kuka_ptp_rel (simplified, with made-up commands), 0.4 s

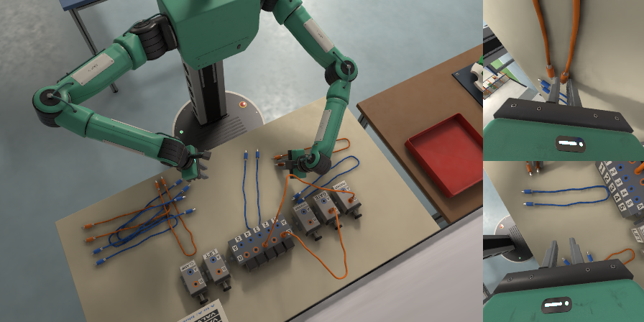R joints 114 65 -123 116 -74 54 -27, 532 -270 180, 13 39 -91, 94 -33 -1, 24. L joints 68 19 -83 66 -69 89 119, 578 36 23, -55 -35 -76, 83 -34 -44, 14. Torso joints 654. Base. Camera 1057 -387 1389, -38 19 -91, 46 89 -1

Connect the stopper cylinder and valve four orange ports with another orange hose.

L: PTP_REL {A1 0.07, A2 -0.22, A3 -0.01, A4 -0.47, A5 0.06, A6 0.19, A7 -0.19}
L: GRIP(28.9)
